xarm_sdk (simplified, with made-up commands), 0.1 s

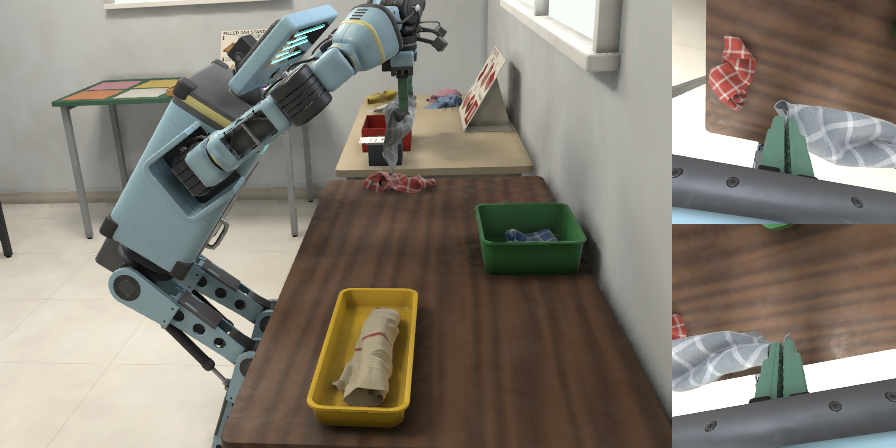R 546 -170 322, 0 1 -100, -1 -100 -1, 2. L 554 75 317, 0 1 -100, -1 -100 -1, 3. Base. Camera 582 -1757 645, -12 93 -35, 99 11 -6
right.set_servo_cartesian([546.2, -169.8, 322.1, -179.6, 0.1, -0.4])
right.set_gripper_position(18)
left.set_servo_cartesian([553.7, 74.6, 317.0, -179.4, 0.3, -0.8])
left.set_gripper_position(20)
base.move(0.0, 0.0, 0.0)

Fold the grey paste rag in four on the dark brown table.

right.set_servo_cartesian([545.9, -171.7, 322.1, -179.7, 0.1, -0.4])
right.set_gripper_position(24)
left.set_servo_cartesian([553.0, 76.7, 317.0, -179.4, 0.3, -0.8])
left.set_gripper_position(25)
